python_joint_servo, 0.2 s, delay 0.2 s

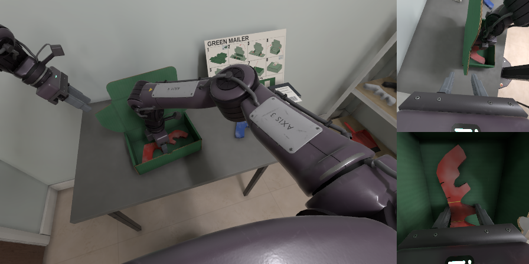R joints 85 -5 -118 48 -66 14 44, 562 6 17, -1 0 -100, -97 -24 1, 57. L joints 114 29 -131 60 -54 55 -127, 636 203 244, -2 -46 -89, -98 -16 10, 40. Torso joints 745. Base. Head -17 53. Camera 128 -20 648, 57 -18 -80, -30 -96 0
right.servo_j([1.481, -0.091, -2.054, 0.842, -1.149, 0.240, 0.767])
right.gripper.move(0.057)
left.servo_j([1.988, 0.501, -2.292, 1.048, -0.940, 0.968, -2.211])
left.gripper.move(0.040)
torso.move(0.745)
base.move(0.000, 0.000, 0.000)
head.move(-0.301, 0.920)

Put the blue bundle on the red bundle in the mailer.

right.servo_j([1.480, -0.088, -2.053, 0.849, -1.148, 0.236, 0.771])
right.gripper.move(0.074)
left.servo_j([1.988, 0.502, -2.292, 1.049, -0.941, 0.968, -2.211])
